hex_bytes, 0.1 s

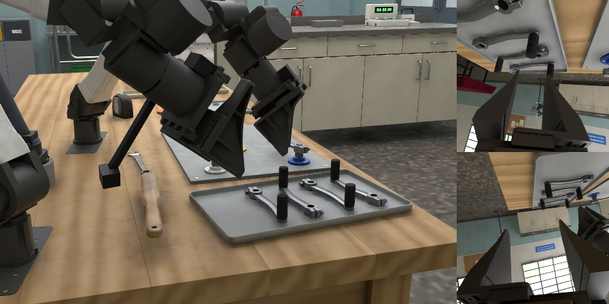R -13 209 655, 67 61 41, -51 -1 86, 75. L 94 263 910, 61 78 -13, 20 1 98, 40. Camera 349, 0 29 96, 100 1 0

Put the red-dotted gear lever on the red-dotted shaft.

8008008008008008000008087F68118087FF80877B
